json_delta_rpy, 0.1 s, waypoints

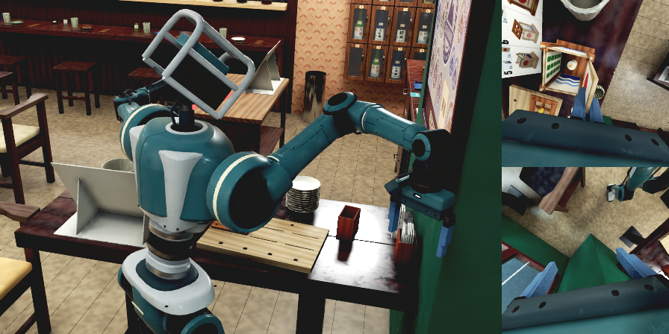R 257 -524 1202, 0 0 -100, 0 100 0, 110. L 403 665 1030, 1 0 -100, 78 62 0, 3. Base. Camera -639 -1062 1800, 58 70 -41, 78 -63 3

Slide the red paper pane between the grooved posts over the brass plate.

{"right": {"position": {"x": 0.2, "y": 0.1, "z": 0.4}}, "left": {"position": {"x": 0.9, "y": 0.3, "z": -16.8}, "rotation": {"roll": 0.0, "pitch": -0.1, "yaw": 0.0}, "grip": 0.00}, "base": {"forward": -0.3, "left": 0.1, "turn_left": 0.0}}
